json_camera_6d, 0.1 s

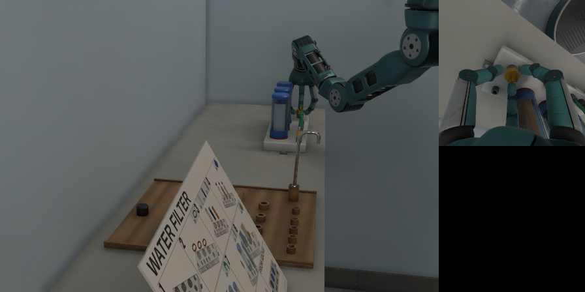R 288 -130 1991, -1 95 31, -18 31 -94, 36, tips 0 -26 153, 23 13 152, -23 13 153. Base. Camera 554, 1 -95 -31
{"arm": {"position": [0.288, -0.130, 1.991], "rotation": [0.984, 0.064, -0.164, -0.176, 0.305, -0.936], "gripper": 0.036, "thumb": [0.000, -0.026, 0.153], "index": [0.023, 0.013, 0.152], "middle": [-0.023, 0.013, 0.153]}, "base": [0.000, 0.000, 0.000]}

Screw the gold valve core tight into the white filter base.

{"arm": {"position": [0.288, -0.130, 1.991], "rotation": [0.983, 0.067, -0.169, -0.181, 0.303, -0.936], "gripper": 0.027, "thumb": [0.000, -0.022, 0.153], "index": [0.019, 0.011, 0.152], "middle": [-0.019, 0.011, 0.153]}, "base": [0.000, 0.000, 0.000]}
